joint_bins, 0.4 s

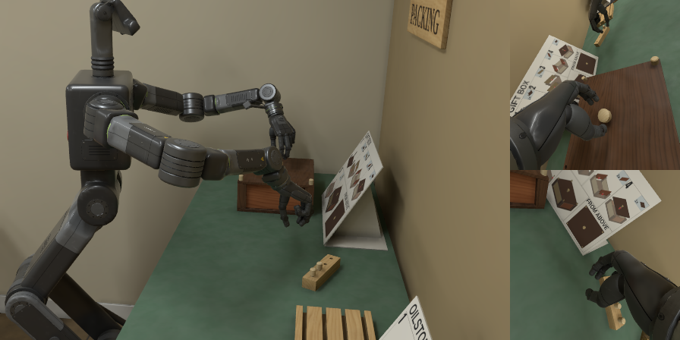R joints 82 58 -95 101 59 -49 42, 528 -262 111, -1 -1 -100, 97 23 -1, 27, tips 15 26 124, 24 68 125, 6 67 125, -10 40 66, -21 39 60. L joints 66 34 -49 67 90 -80 -52, 576 198 171, 2 -1 -100, -28 96 -2, 51, tips 15 -14 125, 24 -79 126, 6 -80 126, -10 -41 66, -22 -39 59. Torso joints 340. Base. Camera 158 -1709 766, 16 93 -32, 99 -16 3

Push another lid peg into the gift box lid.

126 140 125 77 186 157 47 71 128 128 128 128 128 128 128 128 128 128 128 128 128 128 128 128 128 128 128 128 128 128 135 128 128 128 128 128 128 128 128 128 128 128 128 128 128 128 128 128 128 128
